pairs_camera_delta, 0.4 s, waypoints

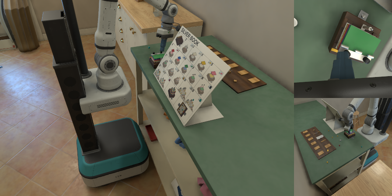R 93 -296 1252, -16 87 48, -64 28 -72, 0. Base. Camera 1506, -1 -77 -64

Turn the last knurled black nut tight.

position x=+1 y=+20 z=+4 rotation rx=-7.4 ry=-3.6 rz=+4.5
